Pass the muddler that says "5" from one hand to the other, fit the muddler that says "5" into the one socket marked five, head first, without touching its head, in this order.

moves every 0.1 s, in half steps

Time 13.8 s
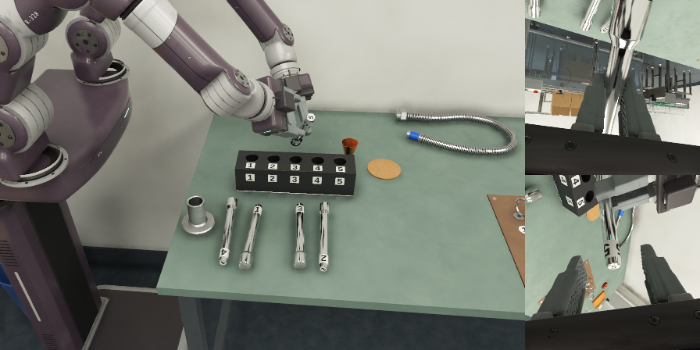C538 R521624466553558561490432573060e438546436 L526648484523566428597491523019e463562530

R527532532
R534538539500502497494
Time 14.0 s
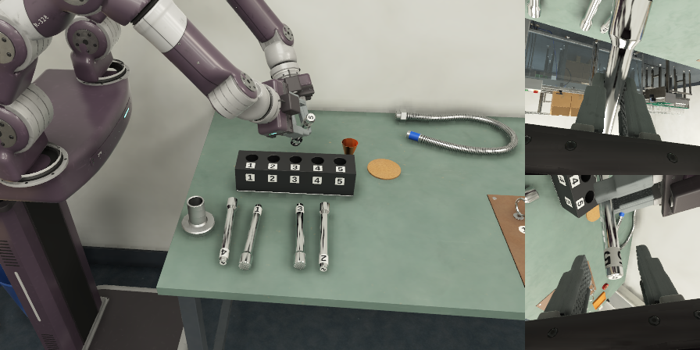C538 R525628469554558561490433573051e442549437 L526648484523566428597492523019e463562530

R534536539
R528532534499500499500
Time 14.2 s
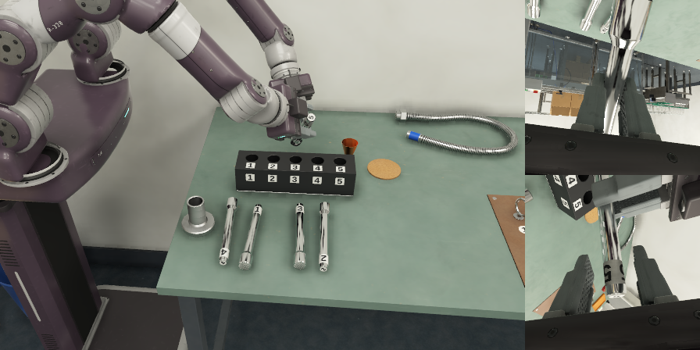C538 R529632474554558561490432573045e446553440 L526648484523566428597492523019e463562530

R517520523
R509510514
